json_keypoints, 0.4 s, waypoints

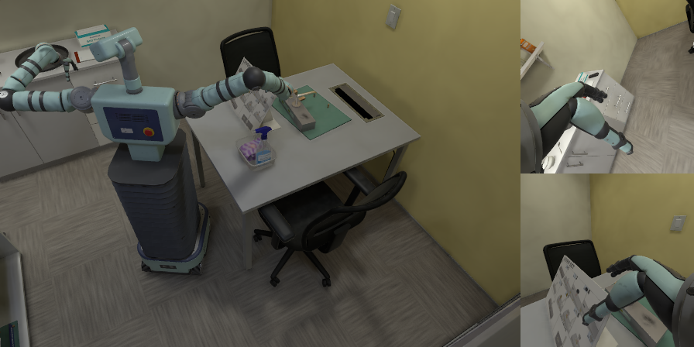R 386 -572 344, 47 57 -68, 86 -47 20, 81, tips 12 -8 104, 18 86 105, 4 87 106. L 325 455 388, 0 0 -100, -100 0 0, 81, tips 13 10 103, 18 -89 104, 3 -89 105. Base. Camera -1192 -590 1440, 66 3 -75, 6 -100 2
{"right": {"points": [329.5, -640.0, 425.2, 342.6, -548.1, 334.0, 428.9, -595.7, 353.9], "thumb": [12.4, -7.5, 104.2], "index": [17.9, 86.3, 105.1], "middle": [3.5, 86.8, 105.5]}, "left": {"points": [324.8, 454.6, 507.7, 275.1, 455.2, 387.4, 375.7, 455.1, 387.9], "thumb": [12.7, 10.3, 103.3], "index": [17.8, -89.0, 104.3], "middle": [3.4, -89.5, 105.3]}, "base": [0.0, 0.0, 0.000]}

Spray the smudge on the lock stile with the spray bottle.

{"right": {"points": [257.0, -717.5, 417.2, 277.4, -615.5, 339.1, 360.0, -670.3, 353.4], "thumb": [12.5, -7.8, 104.3], "index": [18.2, 85.7, 105.3], "middle": [3.5, 87.1, 105.9]}, "left": {"points": [325.1, 454.7, 507.6, 275.2, 455.2, 387.5, 375.8, 455.1, 387.8]}, "base": [0.0, -0.1, 0.000]}
